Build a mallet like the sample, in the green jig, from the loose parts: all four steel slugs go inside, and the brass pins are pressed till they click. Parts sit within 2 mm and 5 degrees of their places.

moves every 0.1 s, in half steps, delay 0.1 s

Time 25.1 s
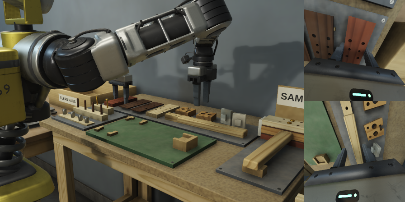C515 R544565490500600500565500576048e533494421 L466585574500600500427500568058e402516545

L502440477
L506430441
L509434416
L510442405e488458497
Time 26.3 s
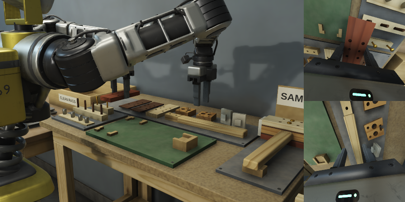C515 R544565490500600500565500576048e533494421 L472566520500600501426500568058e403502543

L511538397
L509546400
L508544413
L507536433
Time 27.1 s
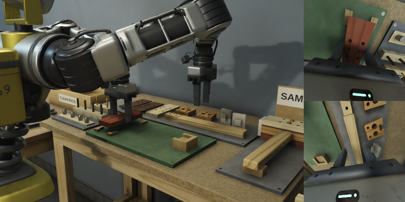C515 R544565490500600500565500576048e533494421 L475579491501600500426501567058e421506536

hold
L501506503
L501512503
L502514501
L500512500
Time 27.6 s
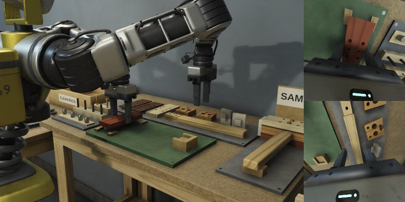C515 R544565490500600500565500576048e533494421 L475580491500600500426501567058e421507536

L500512500
L500512500
hold
hold
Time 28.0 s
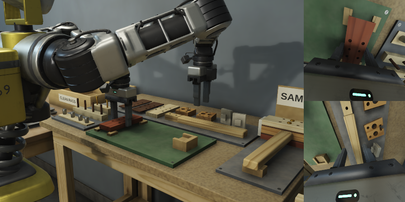C515 R544565490500600500565500576048e533494421 L475583491501600500426501567058e422508536

hold
L500504500
L500508500
L500508500
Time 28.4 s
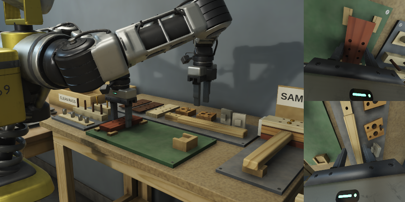C515 R544565490500600500565500576048e533494421 L475584491500600500426501567058e422508536

L500504500
L500502500
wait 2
L500502500500500500510
hold
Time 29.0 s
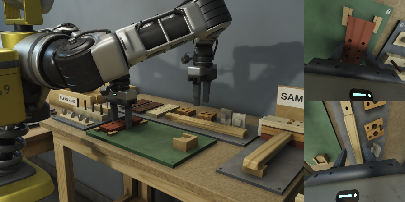C515 R544565490500600500565500576048e533494421 L475584491500600500426500567058e422509536

hold
hold
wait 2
L500476500
L503454508
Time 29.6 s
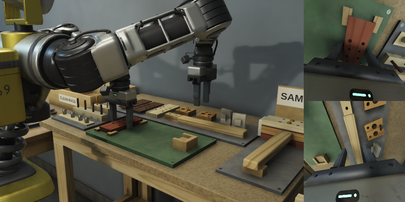C515 R544565490500600500565500576048e533494421 L475584491500600500426500567068e422509536

L515446538e482470505
L527452570e476476509
L535462590e478488509
L537470595e486498507
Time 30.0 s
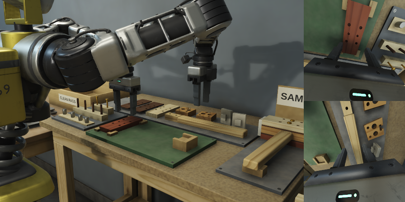C515 R544565490500600500565500576048e533494421 L479574501500600500426501567068e419504537

L538478598e496504503
L539482600e503502499
L539490600
L537494599502502501500
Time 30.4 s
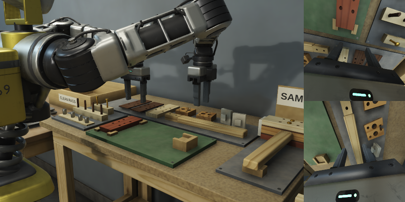C515 R544565490500600500565500576048e533494421 L487569522500600499426501567068e417504538

L538500598
L538506593
L530508576
L521508554
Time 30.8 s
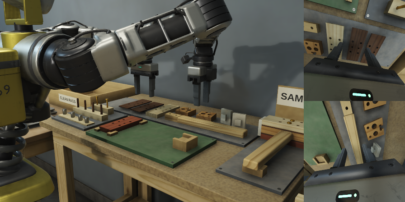C515 R544565490500600500565500576048e533494421 L495569542500600499426500568068e423508536

L511504527
hold
hold
hold
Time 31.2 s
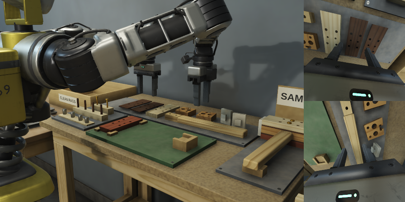C515 R544565490500600500565500576048e533494421 L497570547500600500426500568068e426510534

L502500501500500500496
hold
L501502498
L499514497
